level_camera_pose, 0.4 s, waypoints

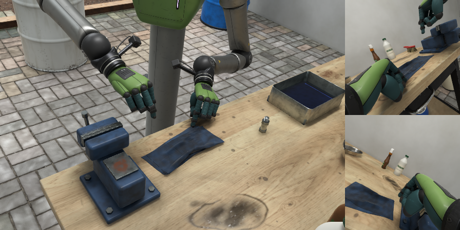R -9 488 621, 44 86 -27, 54 -49 -68, 0, tips 21 44 80, 17 47 124, 6 44 75, -10 41 66, -22 38 60. L 119 608 742, -21 78 -59, -20 56 81, 0, tips 21 -44 80, 17 -49 125, 6 -43 74, -10 -40 66, -23 -39 59. Camera 1518, 5 62 79, 100 -9 0
R498622405544586473554451432000t500500500i500500500m500500500r500500500l500500500 L530652436479578441480556581000t500500500i500500500m500500500r500500500l500500500

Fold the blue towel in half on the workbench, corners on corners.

R498622405545585473554451432000 L530652436479578441480555581000i501504499
